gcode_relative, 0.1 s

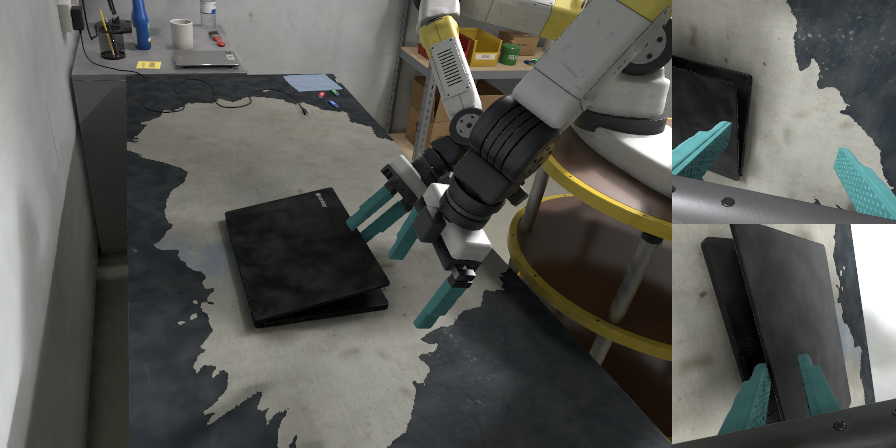R 642 -81 771, 73 0 -68, 68 0 73, 32. L 661 166 840, 21 -24 -95, 5 97 -23, 110. Camera 989 710 1323, -30 -79 -54, -95 30 9

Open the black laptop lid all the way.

T1 G91 G1 X6.6 Y-0.3 Z15.7 A0.0 B0.2 C0.0 S30.2
